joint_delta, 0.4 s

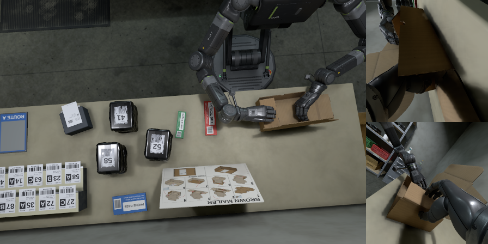R joints 49 34 -34 79 117 -73 -68, 511 -104 91, 2 61 -79, 2 79 61, 51, tips 15 14 124, 21 80 126, 4 80 125, -12 80 122, -28 82 109. L joints 53 46 -70 115 14 -40 -9, 537 103 29, 80 13 -58, -22 97 -9, 0, tips 16 -42 123, 20 -54 126, 4 -53 125, -13 -52 121, -28 -54 109. Torso joints 267. Base. Camera 722 -518 1339, -15 1 -99, 7 100 0

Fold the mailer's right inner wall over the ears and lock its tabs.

R502499499499499500502497t500503500i500500500r500500500l500499500 L430493522493354531520500t506462477i499526486m501510494r501505497l501502499 B500500500
